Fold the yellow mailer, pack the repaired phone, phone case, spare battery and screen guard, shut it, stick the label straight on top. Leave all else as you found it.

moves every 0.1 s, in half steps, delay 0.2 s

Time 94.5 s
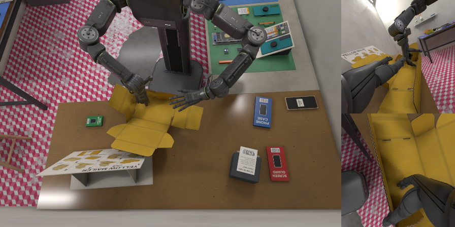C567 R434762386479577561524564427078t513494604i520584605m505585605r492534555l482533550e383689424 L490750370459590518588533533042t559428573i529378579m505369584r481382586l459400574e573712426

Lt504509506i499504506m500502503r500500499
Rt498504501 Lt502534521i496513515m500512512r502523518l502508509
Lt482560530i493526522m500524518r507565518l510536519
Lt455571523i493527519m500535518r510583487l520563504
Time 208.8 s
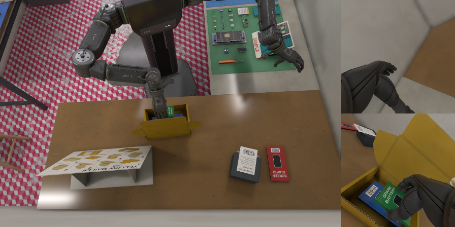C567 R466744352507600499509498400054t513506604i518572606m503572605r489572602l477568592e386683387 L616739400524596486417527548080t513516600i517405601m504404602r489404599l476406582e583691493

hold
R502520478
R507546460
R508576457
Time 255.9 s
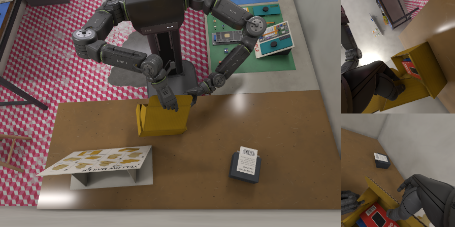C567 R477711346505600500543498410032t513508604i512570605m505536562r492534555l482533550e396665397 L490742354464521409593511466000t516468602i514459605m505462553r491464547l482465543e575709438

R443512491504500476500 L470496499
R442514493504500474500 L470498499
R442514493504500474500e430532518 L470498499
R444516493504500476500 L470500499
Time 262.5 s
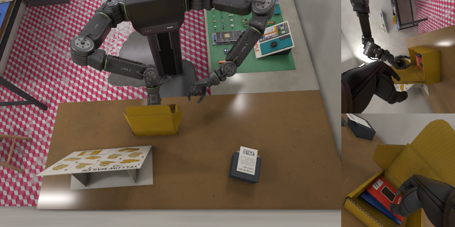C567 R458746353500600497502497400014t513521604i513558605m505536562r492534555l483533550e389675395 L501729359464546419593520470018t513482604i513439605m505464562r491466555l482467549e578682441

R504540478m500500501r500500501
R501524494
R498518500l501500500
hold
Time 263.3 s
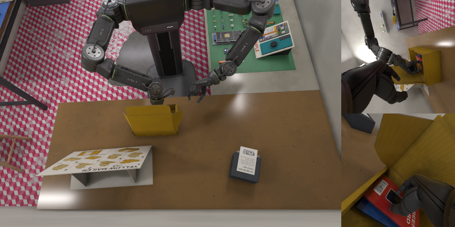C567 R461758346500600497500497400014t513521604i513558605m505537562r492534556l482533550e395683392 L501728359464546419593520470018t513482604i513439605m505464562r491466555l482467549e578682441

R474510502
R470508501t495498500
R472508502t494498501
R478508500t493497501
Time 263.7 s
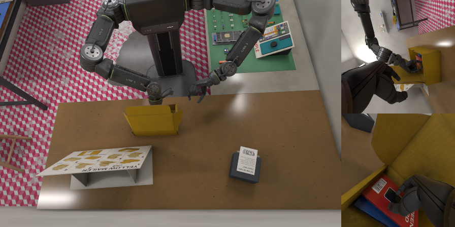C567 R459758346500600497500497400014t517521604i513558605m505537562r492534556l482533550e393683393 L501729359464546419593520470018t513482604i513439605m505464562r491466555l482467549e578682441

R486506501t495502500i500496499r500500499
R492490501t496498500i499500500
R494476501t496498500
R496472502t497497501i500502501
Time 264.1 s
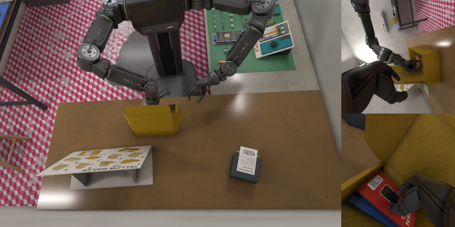C567 R455758346500600497500497400013t515522604i513558605m505537562r492534556l482533550e390683393 L501729359464546419593520470018t513482604i513439605m505464562r491466555l482467549e578682441

hold
Rt501500500
hold
hold
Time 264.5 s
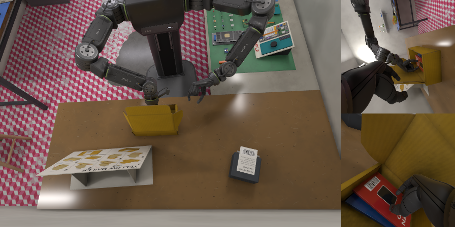C567 R455755346500600497500497400016t512519605i513559606m505537562r492534555l482533550e389681394 L501729358464546419593520470018t513482604i513439605m505464562r491466555l482467549e578682441

hold
R500502500t500495500i500505500e506498499
R504506498502502500500t500489500i500510500e512500497
R506510499t500485500i500515499e516504495
R506510499502504498500t500499500i500500499
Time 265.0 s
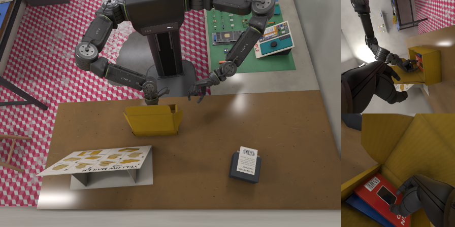C567 R455755346500600497500497400016t513519604i513560606m505537562r492534555l482533550e389681394 L501729359464546419593520470018t513482604i513439605m505464562r491466555l482467549e578682441

R504508500t500499500i500501500
Rt500495500i500505500
R500500502500500500500t500487500i500513500
Rt500484500i500516500
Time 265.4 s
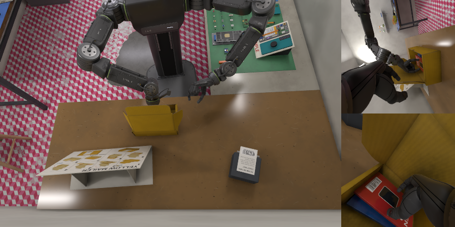C567 R456757345500600498498498400028t513511605i513567605m505537562r492534555l482533550e391681393 L501729359464546419593520470018t513482604i513439605m505464562r491466555l482467549e578682441

Rt500485498i500514498
hold
Rt500495499i500504499
hold
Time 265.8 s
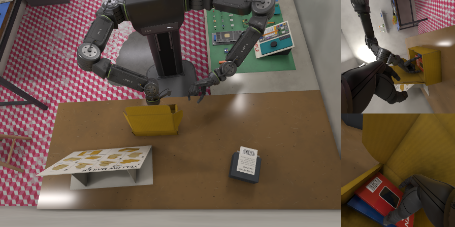C567 R456757345500600498498498400054t513494604i513585605m505537562r492534555l482533550e391682393 L501729359464546419593520470018t513482604i513439605m505464562r491466555l482467549e578682441

hold
hold
hold
hold
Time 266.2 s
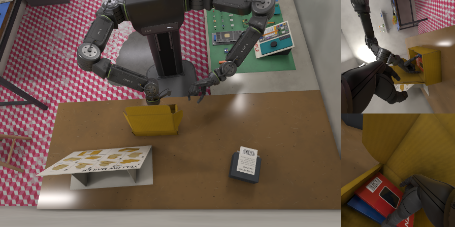C567 R456757345500600498498498400061t513489603i513589604m505537562r492534555l482533550e391682393 L501729359464546419593520470018t513482604i513439605m505464562r491466555l482467549e578682441

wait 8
R498504502
R498510502
R498516502
R498518502
R498518502
R500516502
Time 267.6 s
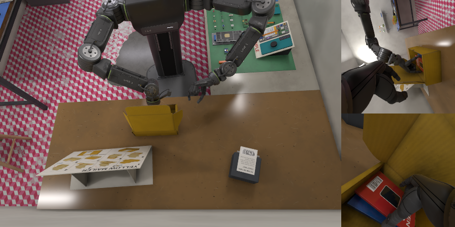C567 R456759345500600498499498400061t513489603i513589604m505537562r492534555l482533550e391682393 L501729359464546419593520470018t513482604i513439605m505464562r491466555l482467549e578682441

R500510502
hold
hold
R498500502t500507501
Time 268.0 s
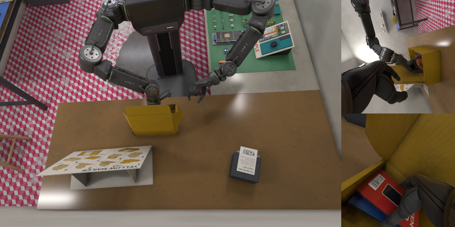C567 R456761345500600498498498400061t513489603i513589604m505537562r492534555l482533550e392684393 L501729359464546419593520470018t513482604i513439605m505464562r491466555l482467549e578682441

Rt500509501
Rt500508501
Rt500506500
Rt500503501i500496502
Rt500507501i500490503m500500498r500500499l500500499
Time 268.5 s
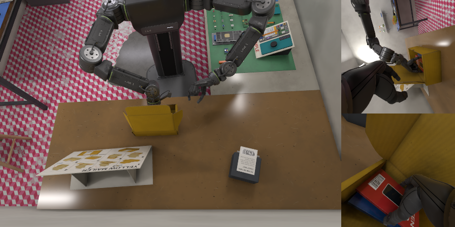C567 R456762345500600498499498400054t513497604i513590604m505537562r492534555l482533550e392685393 L501729359464546419593520470018t513482604i513439605m505464562r491466555l482467549e578682441

Rt500512502i500486504m500500497r500500497l500500498
Rt500514501
Rm500500497l501500498
Rr500500498l501500498
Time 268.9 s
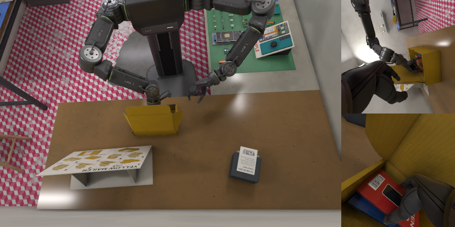C567 R456761345500600498498498400052t513497605i513587605m505537561r492534554l482533549e392684393 L501729359464546419593520470018t513482604i513439605m505464562r491466555l482467549e578682441

Rm500500497r500500498
Rr500500498l500500498
hold
Rm500500498r500500498l500500498
hold
R494500503
R486500505m500500498r500501499l500501499
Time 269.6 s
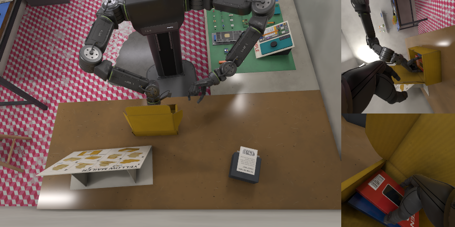C567 R456761345500600498498498400051t513498605i513587605m505537555r492534549l482533545e392685393 L501729359464546419593520470018t513482604i513439605m505464562r491466555l482467549e578682441

R477500506
R471500506
R469500505t501513501m500501499r499501499l500501499
R469500505
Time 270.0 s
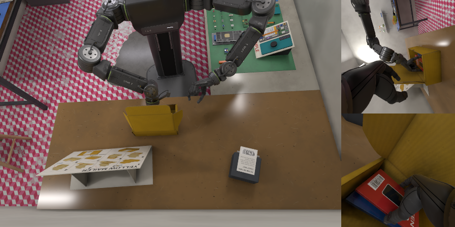C567 R454761345500600498499498400051t513498605i513587605m505537553r492535548l482534544e390684393 L501729359464546419593520470018t513482604i513439605m505464562r491466555l482467549e578682441

R475498506e486494505
hold
Rt500506501i500495502
Rt499500500i500501500
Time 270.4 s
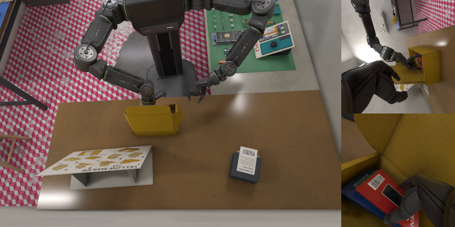C567 R450761346500600498499498400051t513498605i513587605m505538552r491535547l482535543e386684394 L501729359464546419593520470018t513482604i513439605m505464562r491466555l482467549e578682441

R498500502t500499500
Rt500499500i500502499
Rt500499500i500502499
Rt500498500
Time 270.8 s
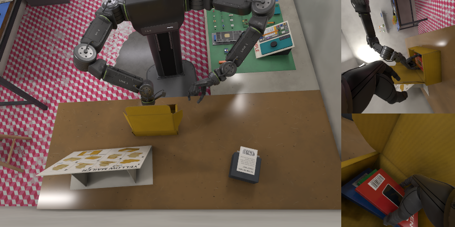C567 R449761346500600498498498400055t513496604i513588604m505538552r491535547l482535543e386683394 L501729359464546419593520470018t513482604i513439605m505464562r491466555l482467549e578682441

Rt500497500
hold
Ri500503499
Rt500501500
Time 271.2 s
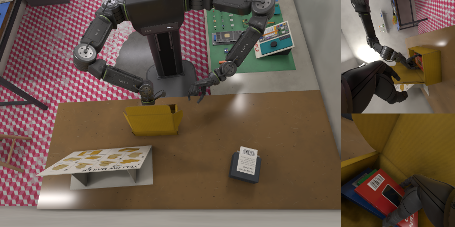C567 R449761346500600498498498400058t513492604i513587604m505538552r491535547l482535543e386683394 L501729359464546419593520470018t513482604i513439605m505464562r491466555l482467549e578682441

hold
Rt500498500i500501500m500499504r500499502l500500501
Rt500497499
Ri500499500m500499504r500499503
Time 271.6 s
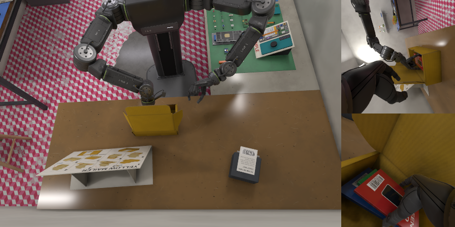C567 R449761346500600498498498400059t513493604i513590603m505538553r491535547l482535543e386683394 L501729359464546419593520470018t513482604i513439605m505464562r491466555l482467549e578682441

Rm500500504r500500503l501498503
Rm500500505r500499503l500499503
Rr500499503
Rm500500503l500500501
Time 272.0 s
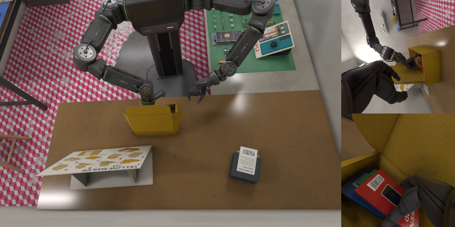C567 R449761346500600498498498400061t513490603i513589604m505537558r491534551l482533545e386683394 L501729359464546419593520470018t513482604i513439605m505464562r491466555l482467549e578682441

Rr500500502l500500501
Rl501500501
Rl501500501
Rr500500501l500500501
Rl500500501
Rl500500501
hold
Rl500500501
hold
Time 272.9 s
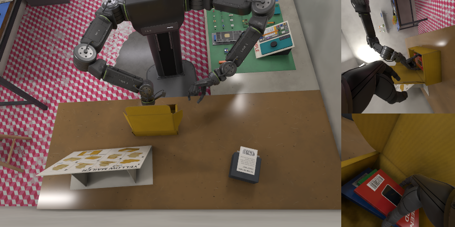C567 R449761346500600498498498400061t513490603i513589604m505537562r491533555l482533549e386683394 L501729359464546419593520470018t513482604i513439605m505464562r491466555l482467549e578682441

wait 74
R500480502
R508464503
R536464503501496494500
R568480506501492488500e539498489
R592494508501490484500
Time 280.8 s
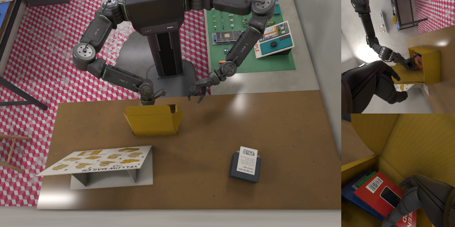C567 R450758346500600498498498400061t513490603i513589604m505537562r491533555l482533550e385682395 L501729359464546419593520470018t513482604i513439605m505464562r491466555l482467549e578682441

R600504509499490484500
R592524508499492486500
R576542507499494488500
R550544504
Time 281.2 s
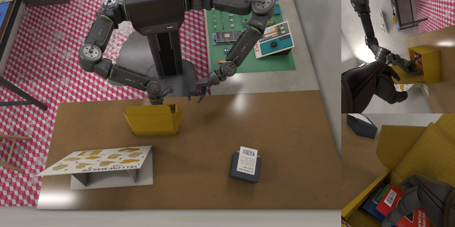C567 R465757347508600499504499400061t513490603i513589604m505537562r491533555l482533550e392683393 L501729359464546419593520470018t513482604i513439605m505464562r491466555l482467549e578682441

R524536502
R506524503
R500520502e508512499
R498512502500498500500e508506499
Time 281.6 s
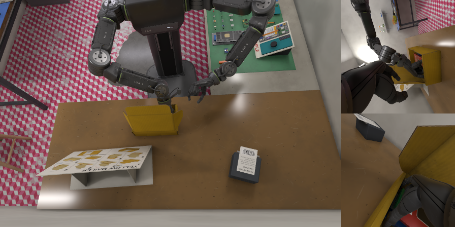C567 R473764348512599500506499400061t513490603i513589604m505537562r491533555l482533550e399689391 L501729359464546419593520470018t513482604i513439605m505464562r491466555l482467549e578682441

Re508500499
R498502502
Rt500504502i499492502 L498498502
Rt500506502i499489502
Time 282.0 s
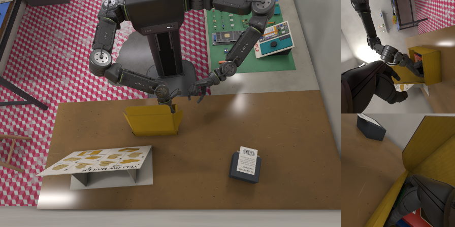C567 R473766348512599500507499400061t513490603i513589604m505537562r491533555l482533550e400690391 L501729359464546419593520470018t513482604i513439605m505464562r491466555l482467549e578681441

Rt500505501
Rt500502501i500494502
Rt500508502i500489502m500500499r500501499l501500499
Rt500513503i501484503m500500497r500500498l501500498
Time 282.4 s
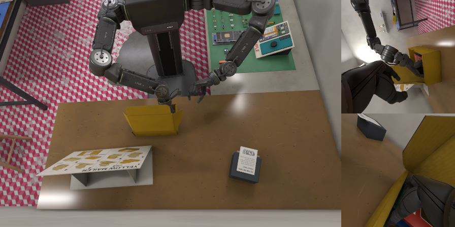C567 R473766348512599499507499400056t513492604i512584604m505537562r491533555l482533550e401690391 L501729359464546419593520470018t513482604i513439605m505464562r491466555l482467549e578681441

Rt501515503i501483502r500500497
Rm500500497l501500498
Rt500514503m500500497r500500498l500500498
Rr500500498
Rm500500497r500500498l500500498
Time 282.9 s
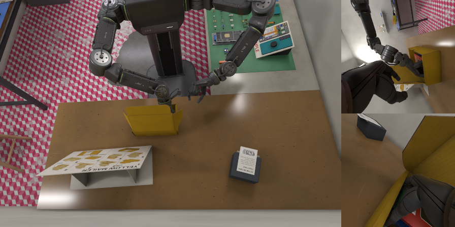C567 R473766348512599500507499400054t513493604i513583605m505537559r492533552l482533547e400690391 L501729359464546419593520470018t513482604i513439605m505464562r491466555l482467549e578681441

hold
Rm500500498r500501498l500501498
R494500503m500500498
R488500503
R484500503
R480500502m500501499r500501499l500501499
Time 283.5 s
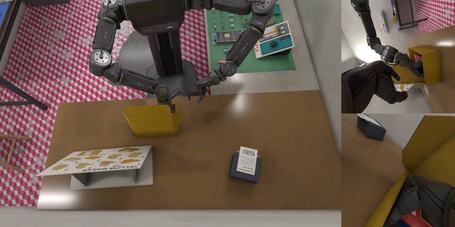C567 R473766348512599500507499400054t513493604i513583605m505537554r492534549l482534544e400690391 L501729359464546419593520470018t513482604i513439605m505464562r491466555l482467549e578681441

R482500502
hold
Rt500507502i500493501
Rt499500500i500500501m500499500r500499501l500499501
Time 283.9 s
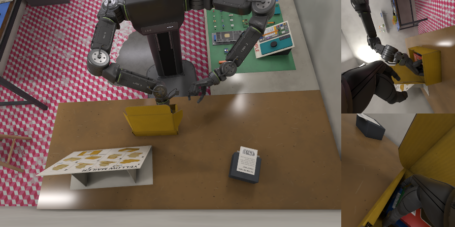C567 R471766348512599500507499400055t513493604i513582605m505538553r492535548l482535543e398690391 L501729359464546419593520470018t513482604i513439605m505464562r491466555l482467549e578681441

Rt500499500i500501500
Rt500499500i500501500
Ri500501500
Ri500502499
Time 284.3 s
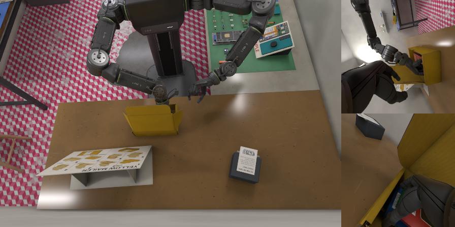C567 R470766348512599500507499400058t514490604i513584605m505537553r492534549l481534544e398690391 L501729359464546419593520470018t513482604i513439605m505464562r491466555l482467549e578681441

Ri500503499
Rt499501500
Ri500501500m500500501r500501499
Rt499501500
Rt499501500
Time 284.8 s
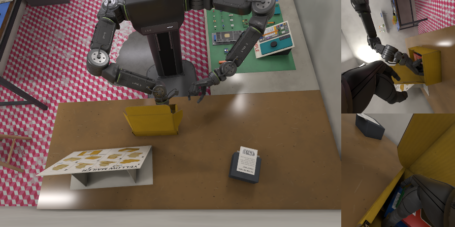C567 R470766348512599500507499400059t513490603i513588604m505537554r492534548l481534544e398690391 L501729359464546419593520470018t513482604i513439605m505464562r491466555l482467549e578681441

Rm500501500
Rt500501500
hold
Rt500502499
Rt500503499
Rt500504500
Rr500499501
Rm500499500
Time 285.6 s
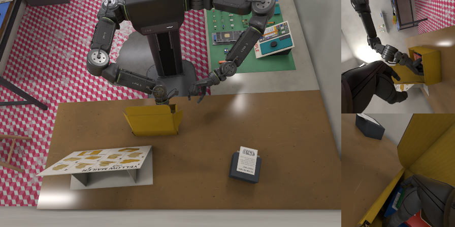C567 R470766348512599500507499400058t513492603i513587605m505538554r492535548l481534544e398690391 L501729359464546419593520470018t513482604i513439605m505464562r491466555l482467549e578681441

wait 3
Ri500499500
Rr499501499
hold
hold
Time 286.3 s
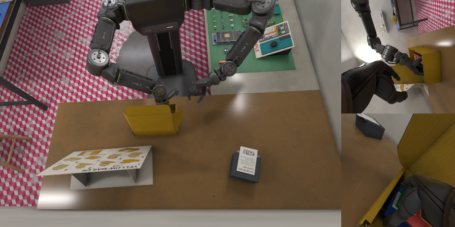C567 R470766348512599500507499400056t513494603i513587604m505537554r492534549l481534544e398690391 L501729359464546419593520470018t513482604i513439605m505464562r491466555l482467549e578681441

Rt501501500i500499501
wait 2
Rm500501499r501500500
Rt500501500
Ri500498500
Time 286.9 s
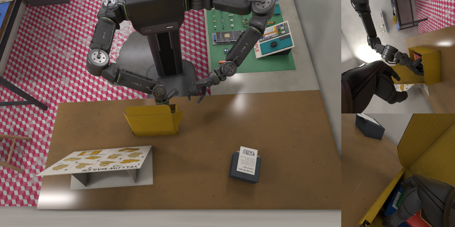C567 R470766348512599500507499400056t514494603i513587604m505538553r492535548l481534544e398690391 L501729359464546419593520470018t513482604i513439605m505464562r491466555l482467549e578681441

hold
Rm500499501
hold
Rr500499500
Ri500497501
Ri500495501
Ri500494501
Ri500493502r500501500
Ri500492502
Ri500491502m500501499r499501500
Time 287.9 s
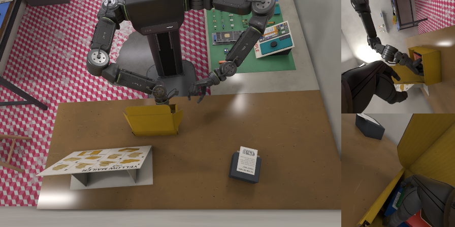C567 R470766348512599500507499400055t514494603i513585605m505537554r492534548l481534544e398690391 L501729359464546419593520470018t513482604i513439605m505464562r491466555l482467549e578681441

Ri500490502
Ri500490502
Ri500490502
Rm500499501
hold
R498500502
hold
hold
hold
Rr501500500
hold
hold
hold
hold
Rr499499500
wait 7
Rt499503501
hold
Rt500503500
hold
Rt500503500
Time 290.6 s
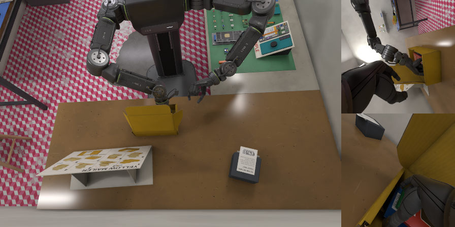C567 R470766348512599500507499400055t513492602i513582606m505537554r491534548l481534544e398690391 L501729359464546419593520470018t513482604i513439605m505464562r491466555l482467549e578681441

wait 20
Rt501503500
hold
hold
hold
Rr500501500
hold
Rr501501500
hold
Ri501491502
hold
Rt500503500
Ri500491501r500499500
hold
Rr499500500
Rr499500500
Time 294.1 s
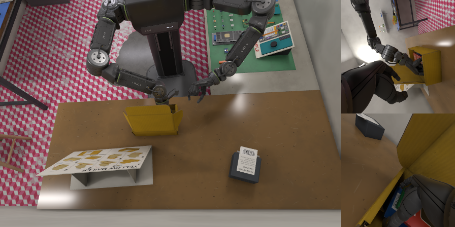C567 R470766348512599499507499400055t514492602i514582606m505537554r492534548l481534544e398690391 L501729359464546419593520470018t513482604i513439605m505464562r491466555l482467549e578681441

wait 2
Ri499491502
Rm500501499
hold
R498496502i500491501
R500478502
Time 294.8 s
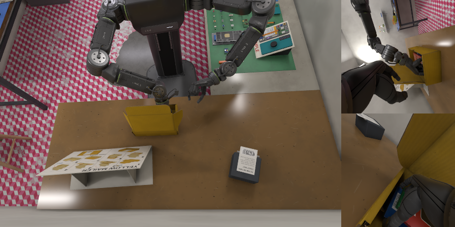C567 R470766348512599499507499400055t513492602i513582606m505537553r491534548l481534544e398690391 L501729359464546419593520470018t513482604i513439605m505464562r491466555l482467549e578681441

R500458502i500492501m500499501
R496444500
R486446497
R462462495500504504500e475468508
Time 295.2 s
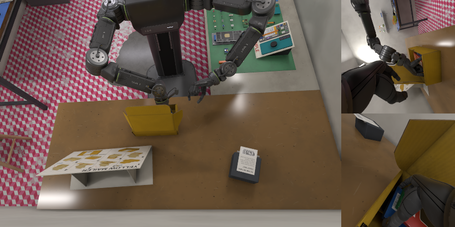C567 R470762348512599499506499400055t514492602i513581606m505537554r491534548l481534544e397688392 L501729359464546419593520470018t513482604i513439605m505464562r491466555l482467549e578681441

R438480497499506510500i500492502
R422492497499508514500
R414498499501508516500i500491501
R416506499501508514500i500492501
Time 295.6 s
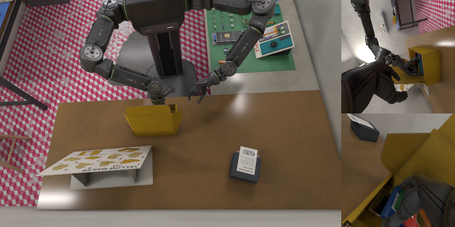C567 R464757347509600499505498400055t515492602i513582606m505537554r491534548l481534544e393683393 L501729359464546419593520470018t513482604i513439605m505464562r491466555l482467549e578682441

R422516501501506512500i500493501
R446520501i500494501m500501499e477504506
R470520501
R488518501r501500500
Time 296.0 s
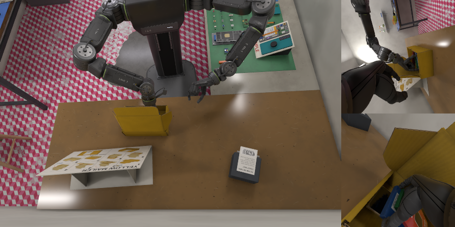C567 R451758346501600499501498400055t514492602i514581606m505537554r491534548l481534544e386682395 L501729359464546419593520470018t513482604i513439605m505464562r491466555l482467549e578682441

R496514502
R498510502
R498506502
Ri500493501m500499501
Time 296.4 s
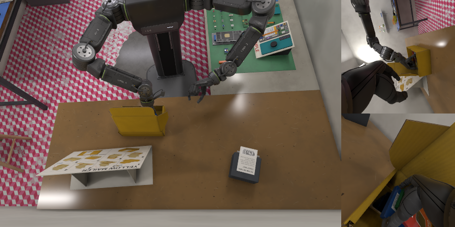C567 R449761346500600498501498400056t514492602i513582606m505538553r492534548l481534544e384683395 L501729359464546419593520470018t513482604i513439605m505464562r491466555l482467549e578681441

Rt499509504i499494501m500499509r499500507l501498506
Rt499515504i500493501m500499508r499500506l501499505
Rt500519503i500490501m500500503r499501502l501500502
Rt500519502i500487502m500500497r500500498l501500498
